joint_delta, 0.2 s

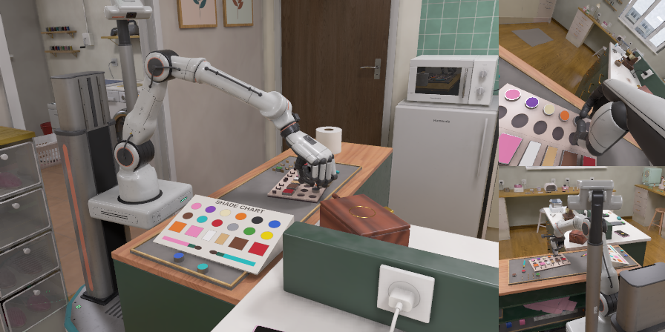R joints -6 21 93 -25 36 16, 744 65 31, 0 0 -100, 99 -13 0, 0, tips 24 51 155, 26 79 157, 9 62 105, -14 57 94, -30 55 85. Torso joints 330. Base. Camera 1099 -1121 535, -42 85 -33, 90 43 -4

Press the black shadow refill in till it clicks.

R500502502500495503501t500504500i501496500m500500500r500500500l500500500
